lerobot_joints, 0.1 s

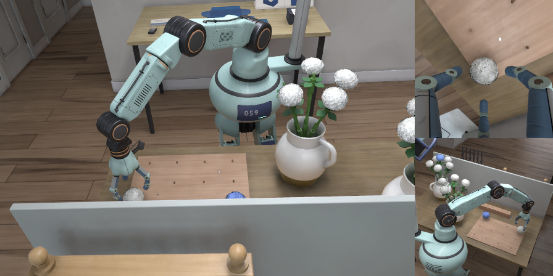R joints 50 61 60 7 54 -75, 401 -507 95, 0 -1 -100, 93 36 0, 87, tips 0 -52 146, 45 26 147, -45 26 147. Torso joints 285. Base. Camera 1233 -304 930, -78 6 -63, 13 99 -6
{"j1.pos": 49.8, "j2.pos": 61.2, "j3.pos": 60.2, "j4.pos": 6.6, "j5.pos": 53.7, "j6.pos": -74.8, "grip.pos": 61, "thumb_x.pos": 0.0, "thumb_y.pos": -51.9, "thumb_z.pos": 146.4, "index_x.pos": 44.6, "index_y.pos": 25.6, "index_z.pos": 146.7, "middle_x.pos": -44.7, "middle_y.pos": 25.6, "middle_z.pos": 146.7, "t1.pos": 284.7, "forward.pos": 0.0, "left.pos": 0.0, "turn_left.pos": 0.0}

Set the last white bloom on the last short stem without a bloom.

{"j1.pos": 49.7, "j2.pos": 61.9, "j3.pos": 60.2, "j4.pos": 6.7, "j5.pos": 53.1, "j6.pos": -74.8, "grip.pos": 60, "thumb_x.pos": 0.0, "thumb_y.pos": -51.9, "thumb_z.pos": 146.4, "index_x.pos": 43.6, "index_y.pos": 25.7, "index_z.pos": 146.7, "middle_x.pos": -43.7, "middle_y.pos": 25.7, "middle_z.pos": 146.7, "t1.pos": 284.7, "forward.pos": -0.1, "left.pos": 0.2, "turn_left.pos": 0.0}
